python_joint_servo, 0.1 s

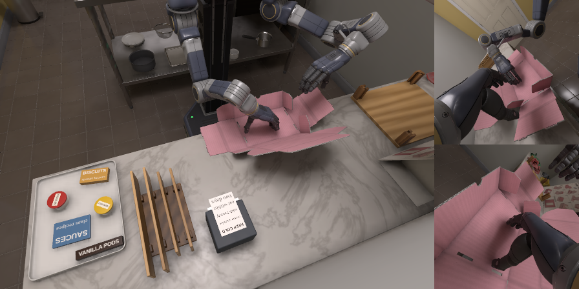R joints -4 53 -4 72 41 -106 -67, 560 -43 845, 14 0 -99, 0 100 0, 96, tips 18 -8 122, 21 102 125, 5 105 125, -13 106 122, -28 103 103. L joints 39 84 -52 70 106 -94 -60, 542 154 995, 17 -14 -98, 5 99 -14, 78, tips 15 -1 125, 21 -93 126, 4 -93 126, -13 -94 122, -28 -96 107. Torso joints 440. Base. Camera 1029 -407 1567, -52 20 -83, 33 94 3
right.servo_j([-0.075, 0.934, -0.067, 1.249, 0.712, -1.852, -1.173])
right.gripper.move(0.096)
right.move_thumb(0.018, -0.008, 0.122)
right.move_index(0.021, 0.102, 0.125)
right.move_middle(0.005, 0.105, 0.125)
right.move_ring(-0.013, 0.106, 0.122)
right.move_little(-0.028, 0.103, 0.103)
left.servo_j([0.675, 1.467, -0.900, 1.222, 1.854, -1.637, -1.045])
left.gripper.move(0.078)
left.move_thumb(0.015, -0.001, 0.125)
left.move_index(0.021, -0.093, 0.126)
left.move_middle(0.004, -0.093, 0.126)
left.move_ring(-0.013, -0.094, 0.122)
left.move_little(-0.028, -0.096, 0.107)
torso.move(0.440)
base.move(0.000, 0.000, 0.000)

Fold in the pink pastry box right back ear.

right.servo_j([-0.050, 0.999, -0.046, 1.271, 0.740, -1.948, -1.125])
right.move_thumb(0.016, -0.010, 0.124)
right.move_index(0.021, 0.105, 0.125)
right.move_middle(0.005, 0.106, 0.125)
right.move_ring(-0.012, 0.106, 0.122)
right.move_little(-0.028, 0.105, 0.103)
left.servo_j([0.678, 1.466, -0.899, 1.228, 1.854, -1.636, -1.042])
left.gripper.move(0.091)
left.move_thumb(0.015, 0.005, 0.125)
left.move_index(0.021, -0.100, 0.126)
left.move_middle(0.004, -0.099, 0.125)
left.move_ring(-0.013, -0.100, 0.122)
left.move_little(-0.028, -0.100, 0.105)
